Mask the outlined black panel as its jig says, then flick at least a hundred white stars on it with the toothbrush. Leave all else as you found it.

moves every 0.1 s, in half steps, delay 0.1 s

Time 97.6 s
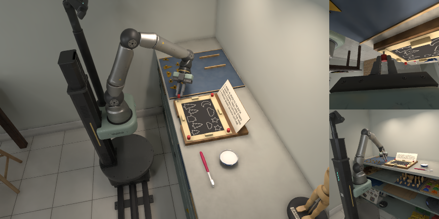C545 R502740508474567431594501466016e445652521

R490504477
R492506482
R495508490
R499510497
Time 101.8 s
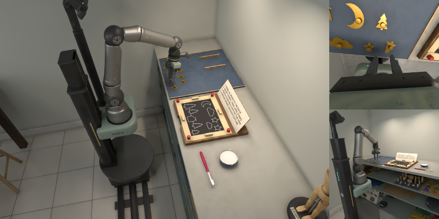C545 R491740548485597483542491410032e427646520

R494514538515524482500
R498514527515524484500
R501514515513518488500
R502514507508512490500
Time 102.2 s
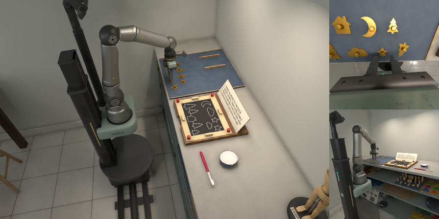C545 R490743557496600496523497403032e421645520

R501508503504508495500
hold
hold
hold
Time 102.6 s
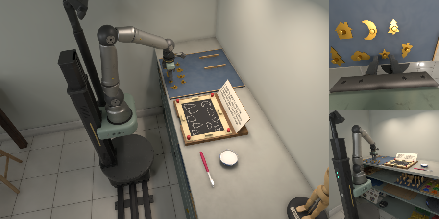C545 R490745558500600500517500401032e420645519

R501512498500498500500
R501524496
R501528498
R500524500
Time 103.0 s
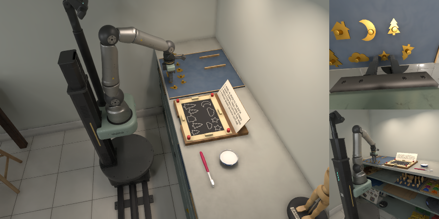C545 R490749557500600500517500402032e422645520

R500514500
hold
hold
hold
R500500500500500500468
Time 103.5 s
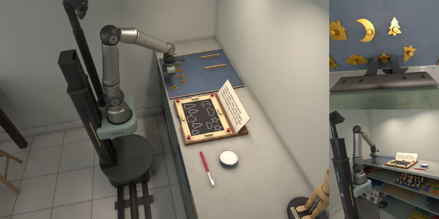C545 R490751557500600500517500402032e423645520

hold
hold
hold
R501488496
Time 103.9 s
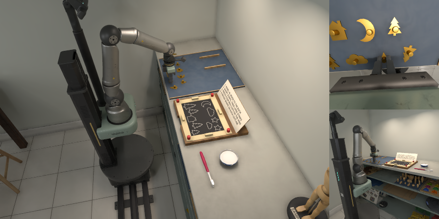C545 R490751557500600500517500402011e423645520

R505466493
R516452474
R534452449
R546464430
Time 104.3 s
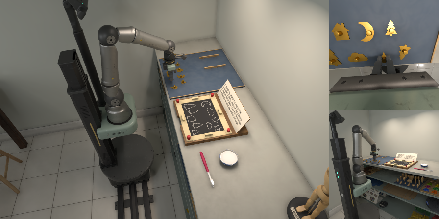C545 R493743553500600500518500402011e419645518

R553482417
R557494412
R557498412
R557500412
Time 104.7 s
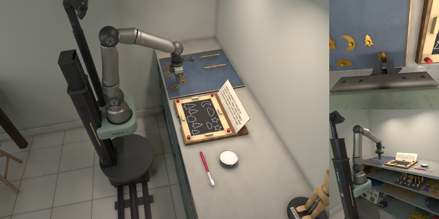C545 R505739534500600501517501402011e425646516

R557502412
R557502412
R557500412
R557500412
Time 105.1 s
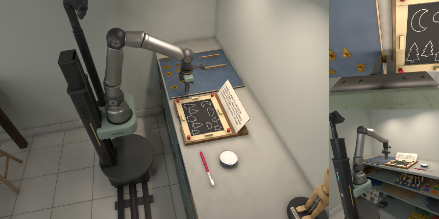C545 R518740515500600501518501402011e435648513

R555500412
R556500414
R556500414
R557500412
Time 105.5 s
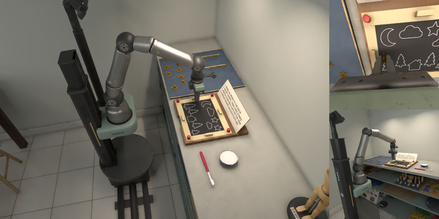C545 R529739497499600501517501402011e444652509

R557500412
R556504414
R553510417
R543520431
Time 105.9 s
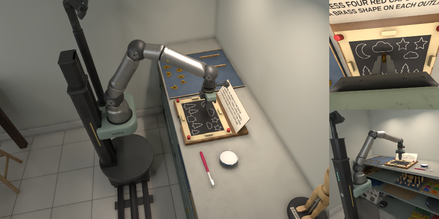C545 R542740478499600501517501402011e458659502

R530530454
R515526478
R505512491
hold
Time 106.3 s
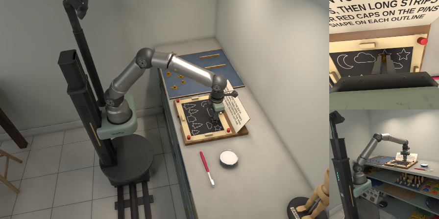C545 R549745467500600501517501402011e466666497

hold
hold
hold
R499508502
R499516502
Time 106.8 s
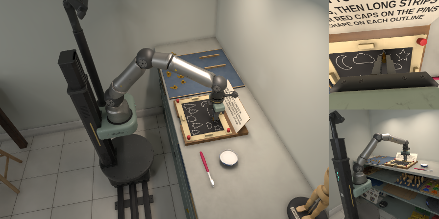C545 R549746467500600500517500402011e466666497

R500512500
hold
hold
hold
R500500500498500499521
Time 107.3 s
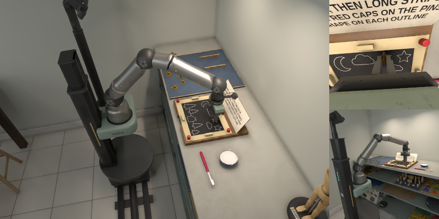C545 R549747467500600500517500402011e466666497

hold
R500500500500500500500
hold
R498490506
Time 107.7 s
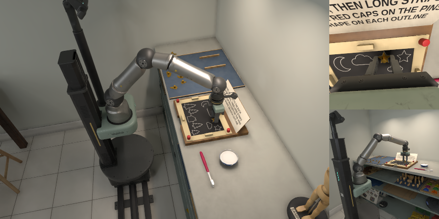C545 R549747467500600500517500402032e466666497

R492474514
R482464536
R472470562
R464480583
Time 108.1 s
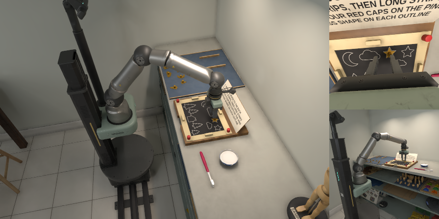C545 R545741475500600500517500402032e461661501

R460490589
R459496591
R459500591
R459500591
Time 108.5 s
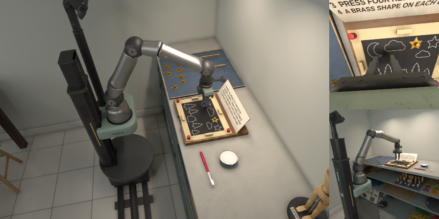C545 R537740493500600500517500402032e453656507

R459500591
R459500591
R459500591
R459500591
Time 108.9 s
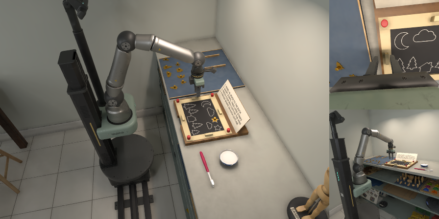C545 R526740516500600500517499402032e441650515

R459500591
R459500591
R459500591
R460504589
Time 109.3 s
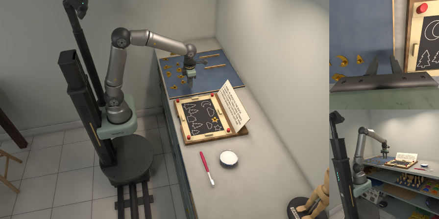C545 R518740534500600500517500402032e436649518

R461510586
R469516571
R479524550
R488522525
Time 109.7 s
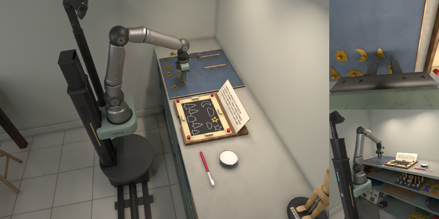C545 R511743551500600499517499402032e433648521

R496510509
R499502502
hold
hold
R501512498
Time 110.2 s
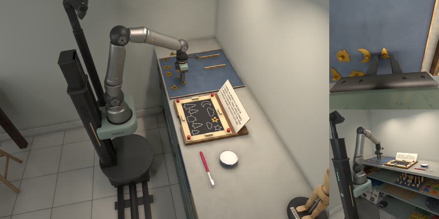C545 R510745553500600500517500402032e434648522

R501524498
R501528498
R501524498
R500514500
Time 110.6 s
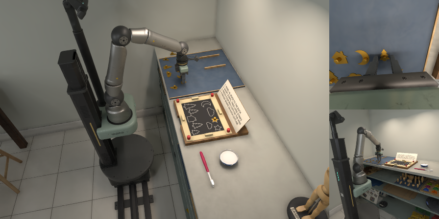C545 R510750553500600500517500402032e436649523

R500504500
hold
hold
R500500500500500500468
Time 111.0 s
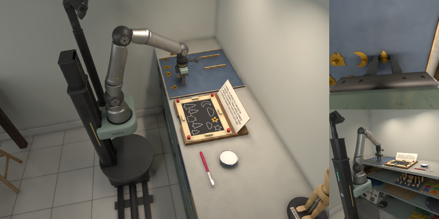C545 R510751553500600500517500402032e436649523

hold
hold
hold
R501488498
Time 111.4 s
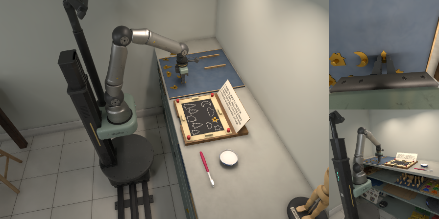C545 R510751553500600500517500402011e436649523

R501466492
R502452471
R506450440
R509464416
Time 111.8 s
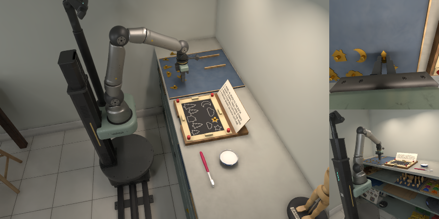C545 R511742546500600500517500402011e431647520

R511482404
R511494397
R509498397
R509500397
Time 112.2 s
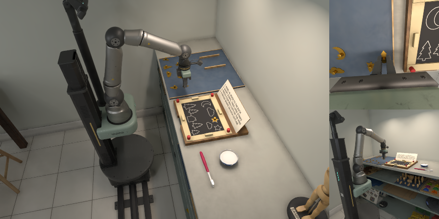C545 R513739523500600500518500402011e429647516

R511500397
R511500397
R511502397
R511500397
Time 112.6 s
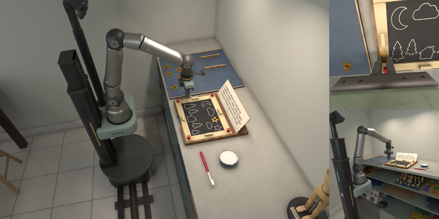C545 R515740500500600500517500402011e432647512

R511500399
R511500399
R511500397
R511500397
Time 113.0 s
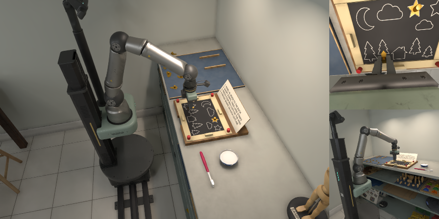C545 R517740480500600500517500402011e436649508

R511500397
R511504399
R509512403
R509520420
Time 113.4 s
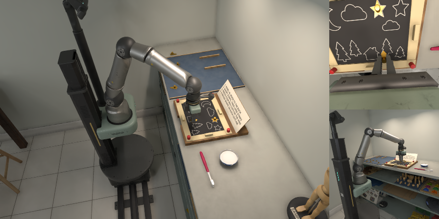C545 R519740457500600500517500402011e444652501

R505528446
R502526473
hold
R500502500
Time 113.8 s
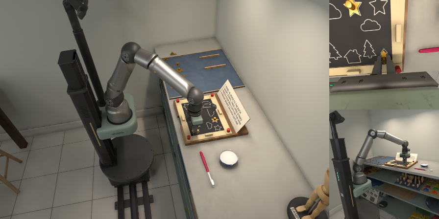C545 R520746447500600500517500402011e450656495

hold
hold
R500508500
R500514500
R500512500
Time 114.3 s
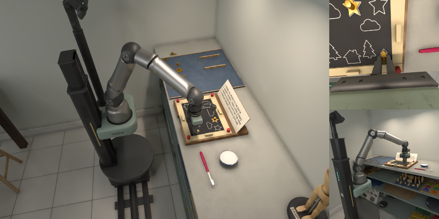C545 R520747447500600500517500402011e450656495

R500504500
hold
hold
R500500500500500500521
hold
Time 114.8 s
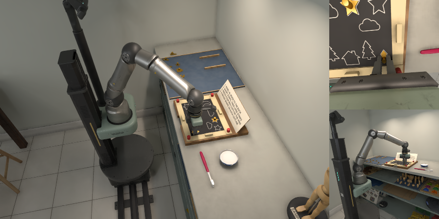C545 R520748447500600500517500402011e451656495

hold
hold
R500488506
R497468514
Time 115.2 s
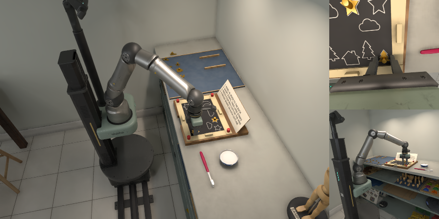C545 R520748447500600500517500402032e451656495

R491456535
R481460566
R477472590
R475486600
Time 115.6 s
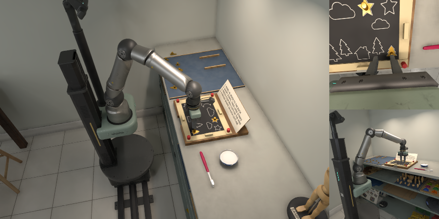C545 R518739458500600500517500402032e441651502

R474496603
R472500603
R472500601
R474500603
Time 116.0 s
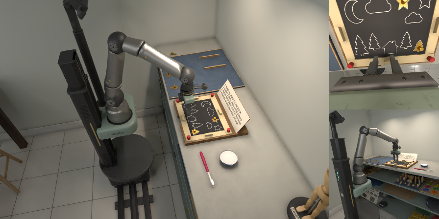C545 R512738481500600499517499402032e430647509

R474500603
R474500601
R474500601
R474500603
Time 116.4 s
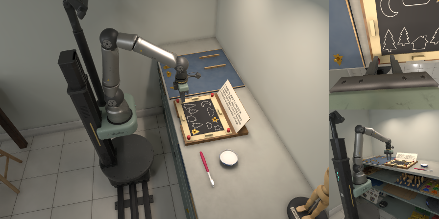C545 R506738501500600499517499402032e423645512

R474500603
R472500603
R472500601
R474500603
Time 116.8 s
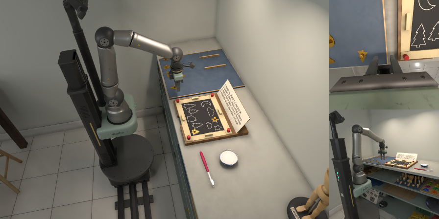C545 R500738527500600499517499402032e417644515

R474500603
R474498601
R474500601
R474500603
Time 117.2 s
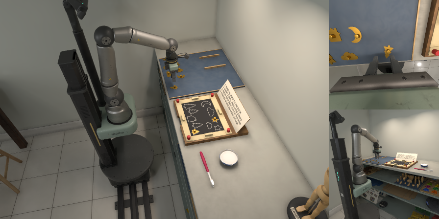C545 R494738550500600499517499402032e417645518

R474506601
R476514598
R478524579
R485534550
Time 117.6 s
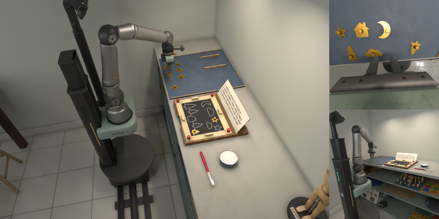C545 R488740573500600499517499402032e423646523

R495530524
R499514508
hold
hold
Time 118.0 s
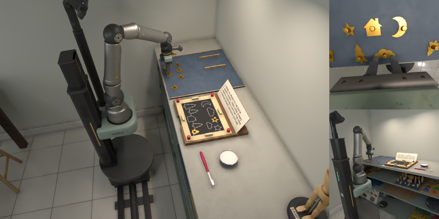C545 R487745577500600500517500402032e425646524

R501512498
R503524497
R503528497
R501524498
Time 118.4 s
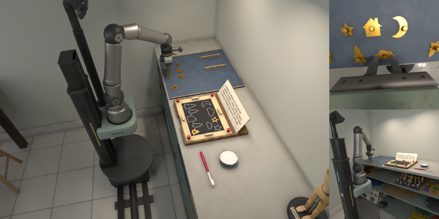C545 R487748577500600500517500402032e427647525

R500514500
hold
hold
hold
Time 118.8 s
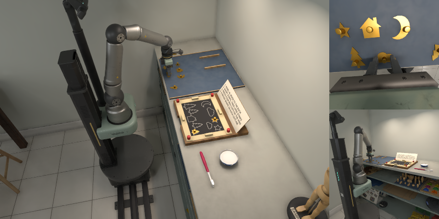C545 R487751577500600500517500402032e428647525

R500500500502500501468
hold
hold
hold
R501488496
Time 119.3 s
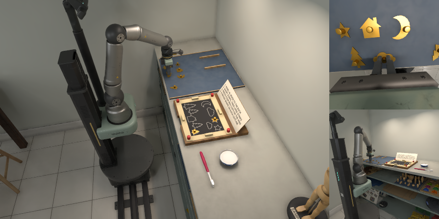C545 R487751577500600501517501402011e428647525

R505466491
R516450474
R533450446
R546464423
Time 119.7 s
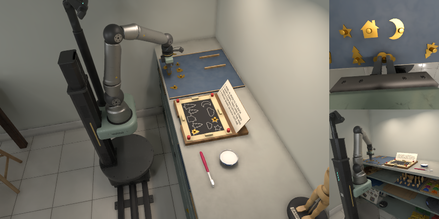C545 R490743573500600501518501402011e424646522

R552484413
R556496410
R556500408
R556500408
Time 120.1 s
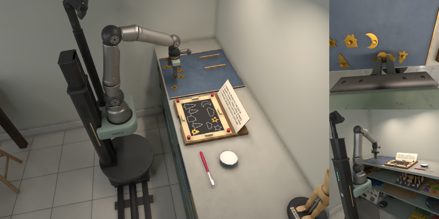C545 R502740553500600501518501402011e426646519

R556500408
R556500410498500499500
R556500410
R556500408
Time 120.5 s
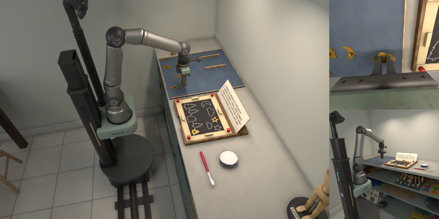C545 R513740535500600501518501402011e431647517

R556502408
R556502410
R556500410e547520471
R556500408
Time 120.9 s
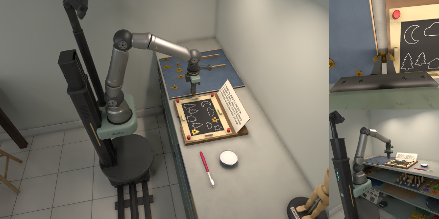C545 R527740512500600500518500402011e443651511

R556500408
R555504412
R555510412
R545518427
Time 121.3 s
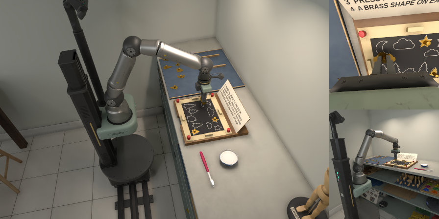C545 R539740492500600500518500402011e455658504

R529528453
R516526476
R505514491
hold
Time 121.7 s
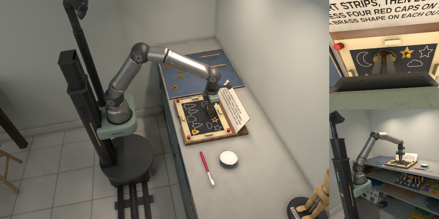C545 R545745482500600500518500402011e460661501

hold
hold
R500508500
R500514500
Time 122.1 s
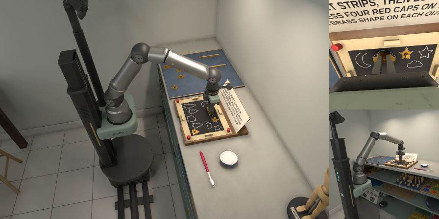C545 R545746482500600500518500402011e460661501

R501512498
hold
hold
R500502500500500500521
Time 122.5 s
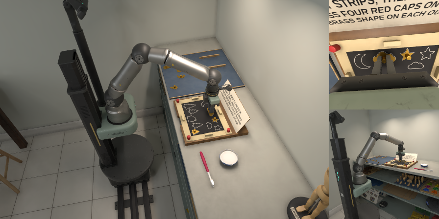C545 R545747482500600500518500402011e461662501

hold
hold
hold
R498488506
